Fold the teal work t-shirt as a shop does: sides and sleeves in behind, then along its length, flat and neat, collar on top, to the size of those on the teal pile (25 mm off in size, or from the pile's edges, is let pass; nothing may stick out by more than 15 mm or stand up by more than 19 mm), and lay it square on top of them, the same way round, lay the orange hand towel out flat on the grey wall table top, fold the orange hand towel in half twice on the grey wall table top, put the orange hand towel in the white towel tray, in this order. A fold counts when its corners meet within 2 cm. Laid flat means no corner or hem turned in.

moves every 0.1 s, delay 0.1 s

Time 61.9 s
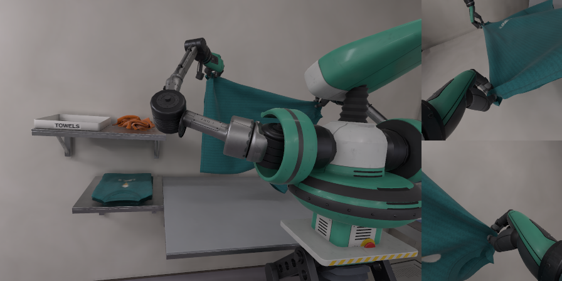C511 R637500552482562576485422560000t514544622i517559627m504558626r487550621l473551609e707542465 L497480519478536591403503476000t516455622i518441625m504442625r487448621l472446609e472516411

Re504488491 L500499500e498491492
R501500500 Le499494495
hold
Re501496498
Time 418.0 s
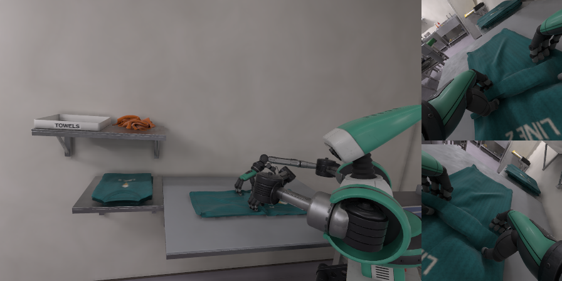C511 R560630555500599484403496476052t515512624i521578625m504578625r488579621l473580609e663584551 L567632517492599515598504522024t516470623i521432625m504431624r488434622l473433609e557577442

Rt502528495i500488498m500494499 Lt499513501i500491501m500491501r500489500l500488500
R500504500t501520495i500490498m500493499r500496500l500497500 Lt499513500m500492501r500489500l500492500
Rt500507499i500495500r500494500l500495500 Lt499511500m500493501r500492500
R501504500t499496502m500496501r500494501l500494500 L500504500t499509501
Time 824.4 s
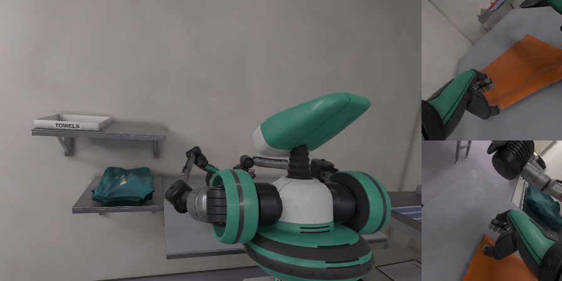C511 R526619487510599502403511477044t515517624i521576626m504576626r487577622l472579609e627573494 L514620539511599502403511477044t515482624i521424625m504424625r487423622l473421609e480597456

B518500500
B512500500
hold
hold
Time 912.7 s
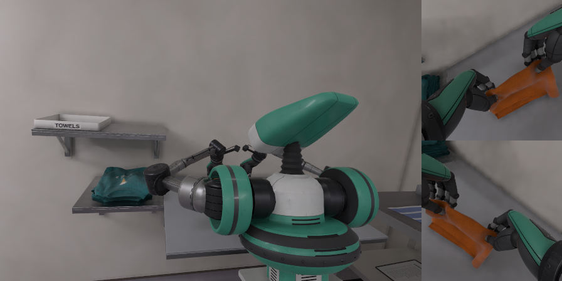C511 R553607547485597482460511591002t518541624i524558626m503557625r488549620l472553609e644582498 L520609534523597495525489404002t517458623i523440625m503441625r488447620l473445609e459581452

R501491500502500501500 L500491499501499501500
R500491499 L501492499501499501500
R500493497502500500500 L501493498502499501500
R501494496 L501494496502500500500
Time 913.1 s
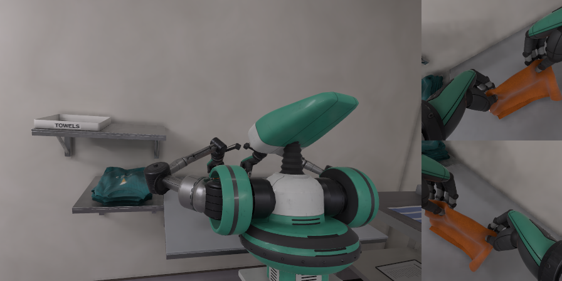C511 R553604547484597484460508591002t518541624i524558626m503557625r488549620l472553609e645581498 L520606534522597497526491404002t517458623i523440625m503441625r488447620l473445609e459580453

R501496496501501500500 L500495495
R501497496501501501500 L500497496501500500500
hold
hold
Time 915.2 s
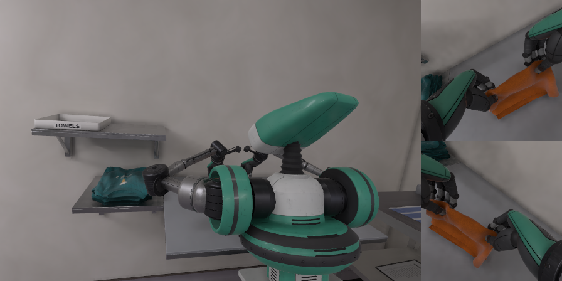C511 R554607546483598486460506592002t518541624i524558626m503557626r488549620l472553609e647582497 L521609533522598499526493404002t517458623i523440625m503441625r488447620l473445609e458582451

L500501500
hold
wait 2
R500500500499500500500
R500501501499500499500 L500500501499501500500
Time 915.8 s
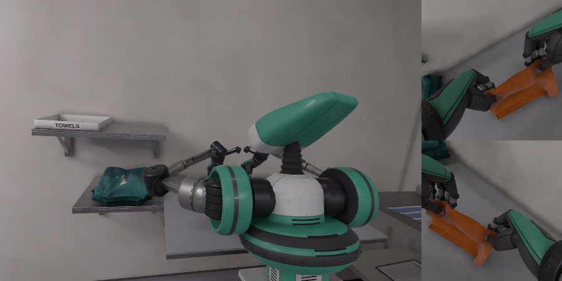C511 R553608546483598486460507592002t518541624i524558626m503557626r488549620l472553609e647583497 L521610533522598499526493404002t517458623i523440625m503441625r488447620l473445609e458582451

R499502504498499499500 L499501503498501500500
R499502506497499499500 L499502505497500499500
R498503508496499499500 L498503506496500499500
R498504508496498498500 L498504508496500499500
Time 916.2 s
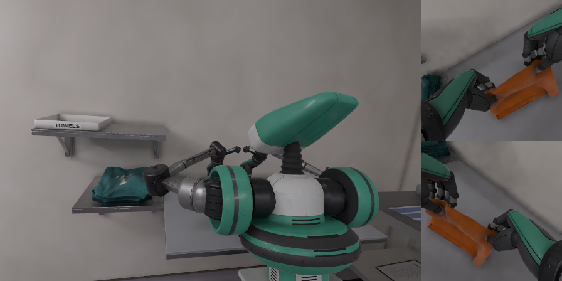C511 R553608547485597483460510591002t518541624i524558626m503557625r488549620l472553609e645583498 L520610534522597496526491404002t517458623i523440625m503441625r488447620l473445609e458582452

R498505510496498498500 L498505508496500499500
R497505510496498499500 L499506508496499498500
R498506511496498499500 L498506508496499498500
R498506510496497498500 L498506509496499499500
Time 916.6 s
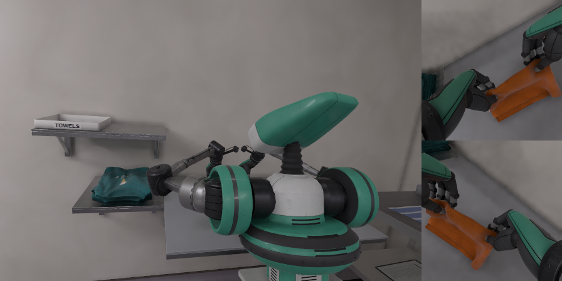C511 R552611551488596476458516589002t518541624i524558626m503556625r488549620l472553609e640583499 L520612537524597491526484405002t517458623i523440625m503441625r488447620l473445609e461582454

R498506510497497498500 L499507509496499499500
R497506510497497498500 L499507508496499499500
R497507510497498499500 L498508508496499499500
R498507510497498499500 L498508508496499499500
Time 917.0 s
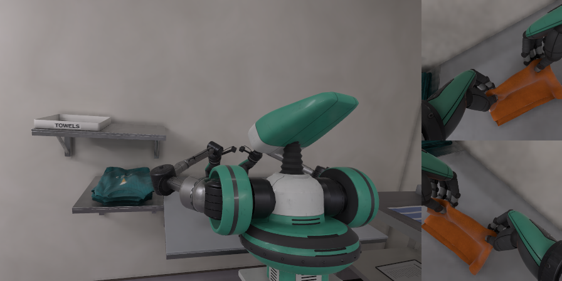C511 R551613555491595471455522586002t518541624i524558626m503556625r488549620l472553609e635583501 L519615540527595485527478406002t517458623i523440625m503441625r488447620l473445609e463583457

R498508510497498499500 L498509508497499499500
R498508510497498499500 L499508508497499499500
R498509510497499499500 L498509508497499499500
R498509509497499499500 L499509508497500499500
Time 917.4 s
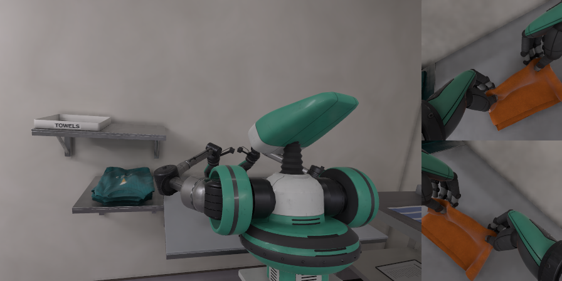C511 R550617559494594466452527584002t518541624i524558626m503556625r488549620l472553609e629583501 L518618544528594481527473408002t517458623i523440625m503442625r488447620l473445609e466584459

R498509507498499499500 L499508507498500499500
R499507506499499499500 L499506505
R499505504 L499504503
R500502503 L499502502
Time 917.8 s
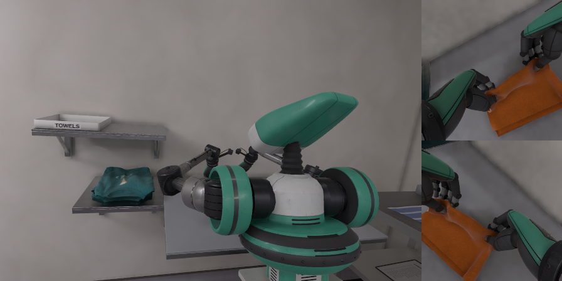C511 R550620562496593463452531582002t518540624i524558626m503556625r488549620l472553609e624583502 L518622546530593478527470409002t517458623i523440625m503442625r488447620l473445609e469585461

R499501501 L500501501499500500500
hold
hold
hold
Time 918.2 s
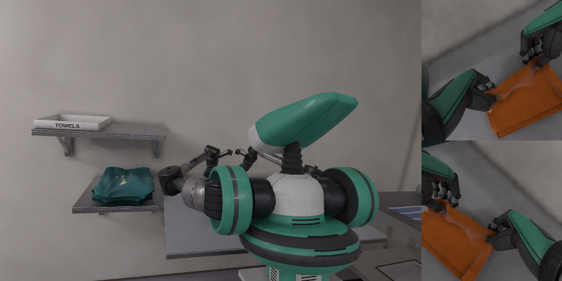C511 R549621563496593463452531582002t518540624i524558626m503556625r488549620l472553609e623583502 L517623547530593477527469409002t517458623i523440625m503442625r488447620l473445609e469585462

R501498499 L500498499e498496499
R501497498 L500497498
R501495496 L501495496501500500500
R501493494 L501494494
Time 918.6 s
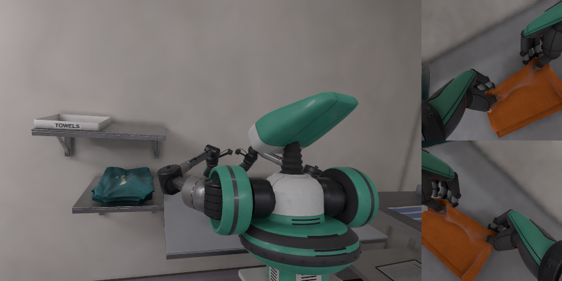C511 R550620562496593463452531582002t518540624i524558626m503556625r488549620l472553609e623583502 L518622547530593477527469409002t517458623i523440625m503442625r488447620l473445609e469584462

R502491492501501500500e511496500 L501491493502500500500
R503489490e514495499 L502489492
R503489490502501501500 L502489491502500501500
R502488490502501501500 L502488491502500501500
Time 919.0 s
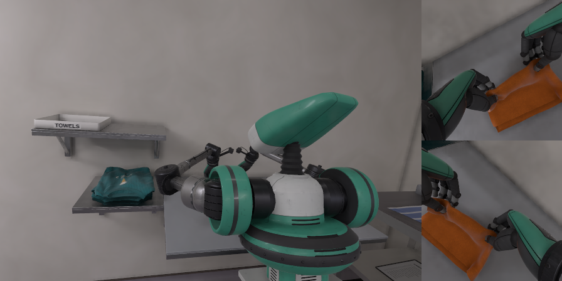C511 R550617559495593464452529583002t518541624i524558626m503556625r488549620l472553609e627582502 L518619544530593480527471408002t517458623i523440625m503442625r488447620l473445609e467584460

R502489490502501501500 L502489491502501501500
R502488490502501501500 L502489491503501501500
R503489490502502501500 L501489491503501501500
R503490490503502501500 L502489492503500501500
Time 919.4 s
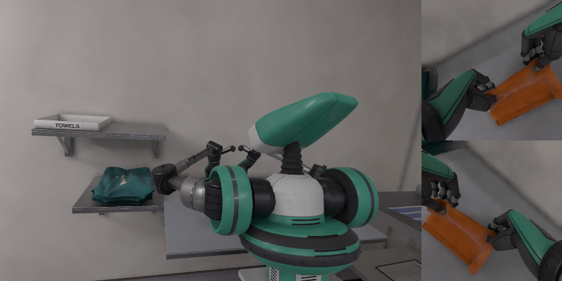C511 R551613555493594468453525585002t518541624i524558626m503556625r488549620l472553609e632581501 L519614541528595483527476407002t517458623i523440625m503442625r488447620l473445609e464582458

R503490491503502501500 L502489492503500501500
R502490491503502502500 L502489492503501501500
R502489491503502502500 L502489492503501501500
R503489491503501501500 L502489492503500501500
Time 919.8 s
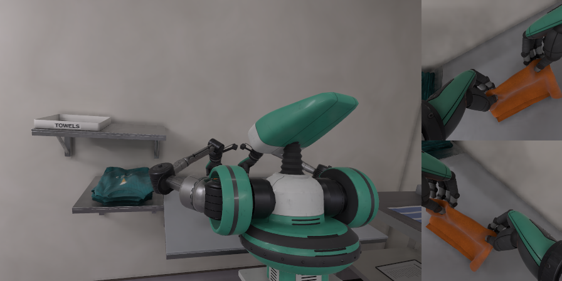C511 R552609552490596472456520587002t518541624i524558626m503556625r488549620l472553609e637581500 L520610538526596487527480406002t517458623i523440625m503442625r488447620l473445609e462581456

R503489491503501501500 L502489492503500501500
R502489491503501501500 L502489492503501501500
R502489491503501501500 L502489492503500501500
R503489491502501501500 L502489492503500501500
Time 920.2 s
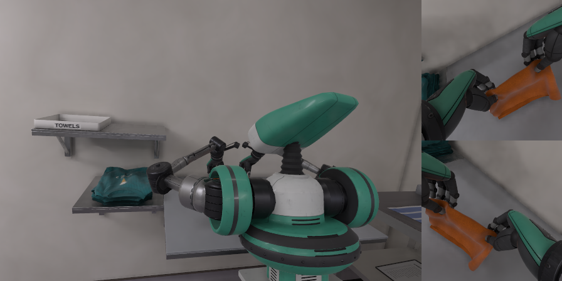C511 R553605549488597477457516589002t518541624i524558626m503556625r488549620l472553609e641580499 L521606535524597491526485405002t517458623i523440625m503441625r488447620l473445609e460580455

R503490492502501501500 L502491492
R502492494 L502492494501500500500
R500494496 L501495496501500500500e497495498
R500496497500500500500 L500496497
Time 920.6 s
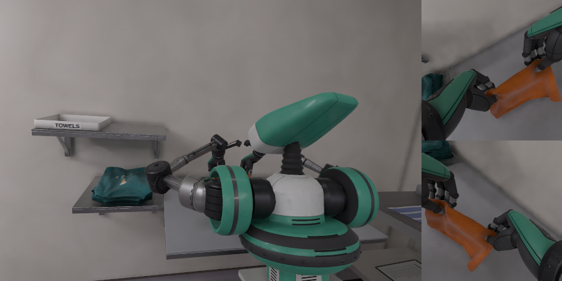C511 R554601546487597480458513590002t518541624i524558626m503556625r488549620l472553609e644580499 L521603532524597494527488404002t517458623i523440625m503441625r488447620l473445609e459579454

hold
hold
hold
hold
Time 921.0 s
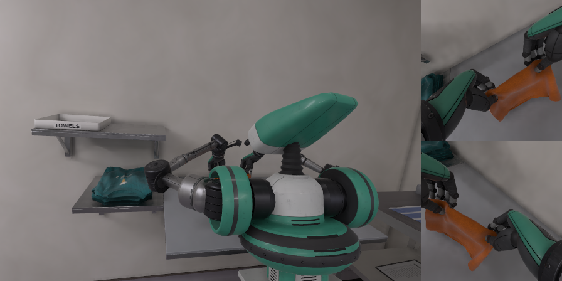C511 R554600545486597480458513590002t518541624i524558626m503556625r488549620l472553609e644579499 L521602532524597495527488404002t517458623i523440625m503441625r488447620l473445609e459578453

hold
hold
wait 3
R500500500501500500500 L500500500
R500501500 L500502500501500500500
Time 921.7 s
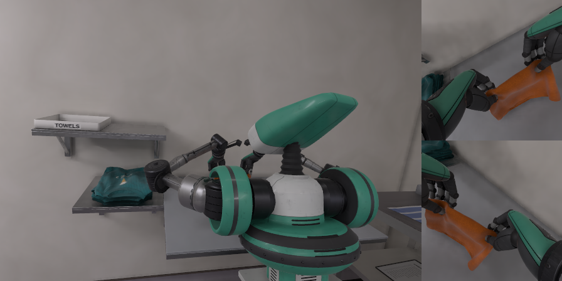C511 R554600545487597480458513590002t518541624i524558626m503556625r488549620l472553609e644579499 L521602532524597494527488404002t517458623i523440625m503441625r488447620l473445609e459578453

R500504500501500501500e504500498 L500504500
R500505499502501501500 L500506500501499501500
R500506499 L500507500501499501500
R499508499502500500500 L500508500501500501500
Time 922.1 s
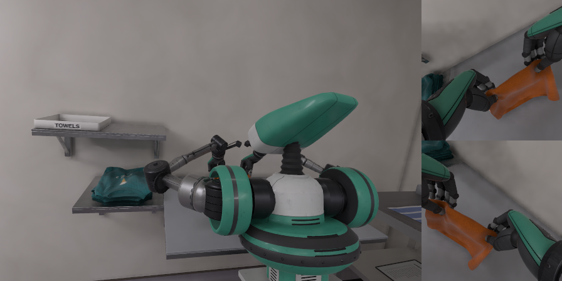C511 R554602546486597481458511590002t518541624i524558626m503556625r488549620l472553609e645579498 L521604532523597496527489404002t517458623i523440625m503441625r488447620l473445609e458578453

R499509501502500501500 L499508500502500501500
R500509501 L499508501
R500508500 L500508500
R500507500501500500500 L500506501501500500500
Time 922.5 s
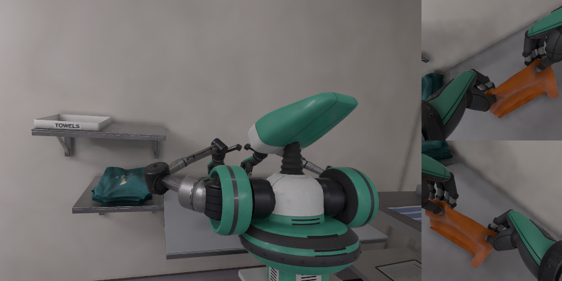C511 R554605546485597484458509590002t518541624i524558626m503556625r488549620l472553609e646581498 L521607532522598497528491404002t517458623i523440625m503441625r488447620l473445609e458580452

R500505500 L500505500
R501503500 L500503500
R500501500
hold
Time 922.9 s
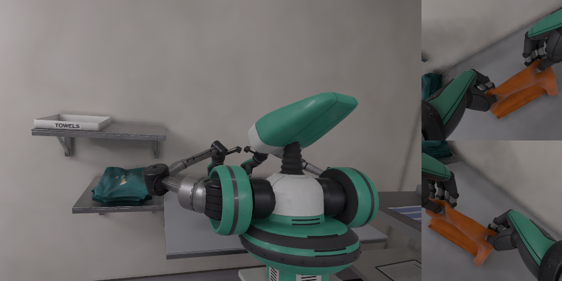C511 R554608546485598484458508591002t518541624i524558626m503556625r488549620l472553609e647582497 L521609532522598498528492404002t517458623i523440625m503441625r488447620l473445609e458581452

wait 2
L500500500
R500499501
R500500502 L500501501500499500500
R499501504499499500500 L499502503499499499500
R498502506498498500500 L498503505498498499500
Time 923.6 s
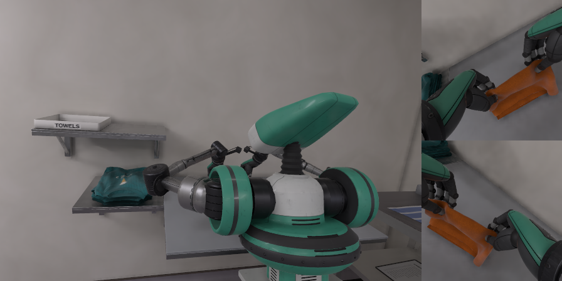C511 R554608547485598484458508591002t518541624i524558626m503556625r488549620l472553609e646582497 L521610533522598498528492404002t517458623i523440625m503441625r488447620l473445609e458581452

R496503508497498499500 L498504506497498499500
R496504509496498499500 L498505507496498499500
R496505510496497499500 L497505508496499498500
R496505511496497498500 L497506509496499498500
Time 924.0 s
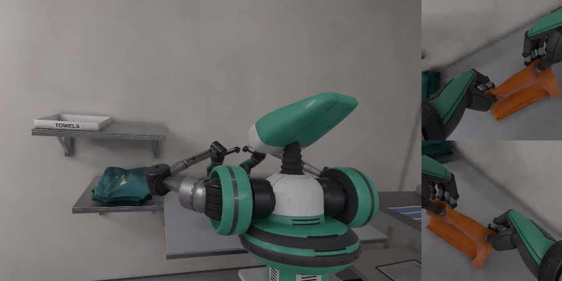C511 R552609549486597480456512589002t518541624i524558626m503556625r488549620l472553609e643583499 L520611535524597495530487405002t517458623i523440625m503441625r488447620l473445609e459582453

R497505511496497498500 L497506509495499498500
R497506511496497498500 L497507508495499499500
R497507511496497498500 L498507508496499499500
R496507510496498498500 L498507508496499498500
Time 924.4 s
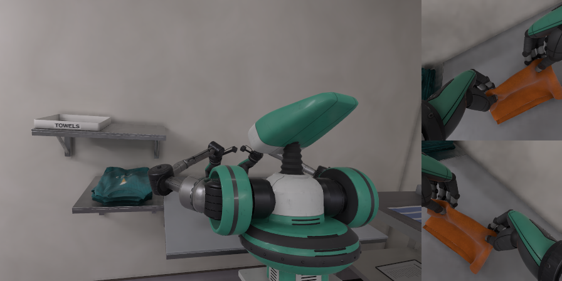C511 R551612554490596473452519586002t518541624i524558626m503556625r488549620l472553609e637582500 L519614538526596489531480407002t517458623i523440625m503441625r488447620l473445609e462582456

R497507509496498498500 L497507508496499498500
R497508509496498498500 L498508507496499498500
R497509509496498498500 L498509507496499499500
R497509509497498498500 L498509507496499499500
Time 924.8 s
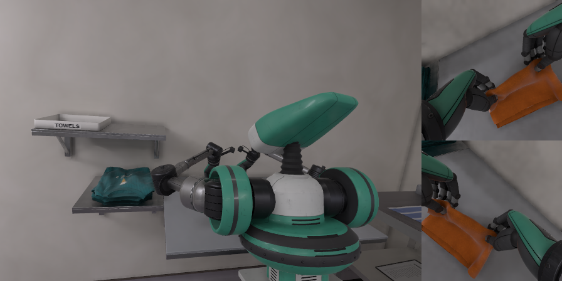C511 R550615557494594467450526583002t518541624i524558626m503556625r488549620l472553609e630582501 L518617541529594483531474409002t517458623i523440625m503441625r488447620l473445609e464583458

R497509509497498499500 L498509507496499499500
R497509508497498499500 L498509507497500498500
R498508507497498499500 L499508506498500498500
R498507505498498498500 L498507504498500499500
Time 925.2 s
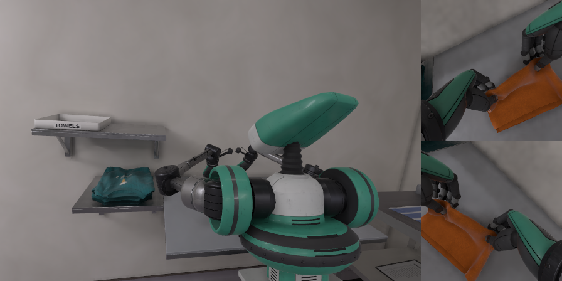C511 R549619561497593462448531580002t518541624i524558626m503556625r488549620l472553609e623582502 L517621544531593479532469410002t517458623i523440625m503442625r488447620l473445609e467584460

R499504504 L499504502
R499502502 L500502501499500500500
R500501501500500500500
L500500500
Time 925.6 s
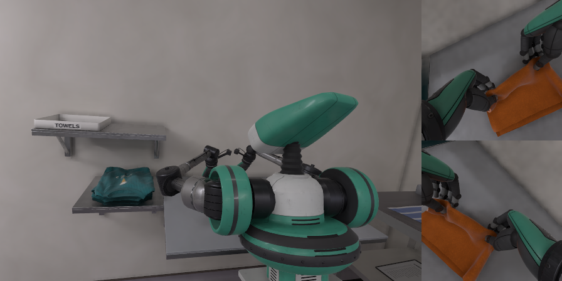C511 R548621563499592460448533578002t518541624i524558626m503556625r488549620l472553609e619582502 L517623545532592477531466411002t517458623i523440625m503442625r488447620l473445609e468585461

R500500500
hold
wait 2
R500502500 L499501502499500500500
R500504501 L498504504i497518493
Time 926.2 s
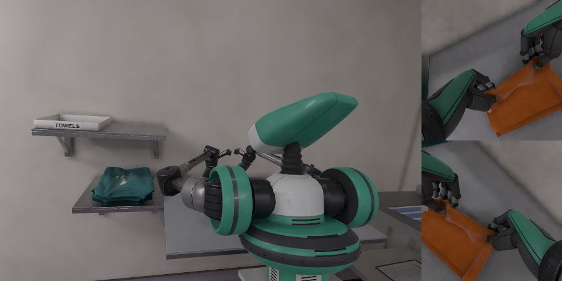C511 R548621563499592460448533578002t518541624i524558626m503556625r488549620l472553609e618582502 L517623545532592477531466411002t517458623i523440625m503442625r488447620l473445609e468585461

R499506503t500523489i496486494m501494497r500503501l500502500 L498505506499500499500t501480491i498514495m501506498r500498501l499498500
R498506505t498508496i497493497m501498499r500506502l500505500 L497505508499500499500t499496498i499506498m501502499r500495502l499495500
R498505507t497491500i498504499m501507500r500509501l500512500 L497504511498500499500t499512501i500495500m501493501r500487502l499488500
R498503509t497495500i499500499m501502500r500507501l500506500 L497504512t498508501i499500500m501498500r500494501l500494500
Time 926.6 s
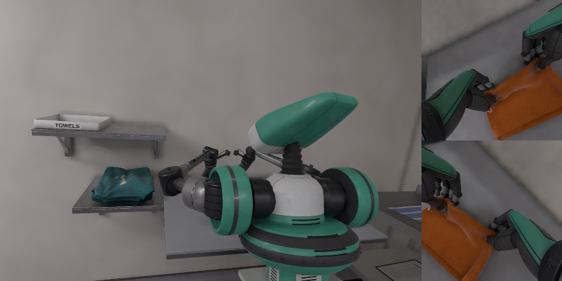C511 R547623564499592460447534578003t517540624i522558626m503556625r488551620l472554609e617582502 L516625548533591475531465412004t517459623i522440625m504441625r488445621l472443609e470586462

R497502510502500501500t497490500i498505499m501507500r500509500l500507500 L496504513t498513501i499494500m500493500r500492500l500493500
R497501510503500501500t498494500i499503500m500503500r500506501 L495503514t499507501i500498500m500498500r500498500
R497499509504500501500t499489500i499508500m500508500r500509500l500508500 L495501516t500509500i500493500m500493500r500493500l500492500
R497497510504500502500t500497500i500503500m500503500r500504500l500504500 L496498516501500501500t500501500i500498500m500498500r500498500l500497500
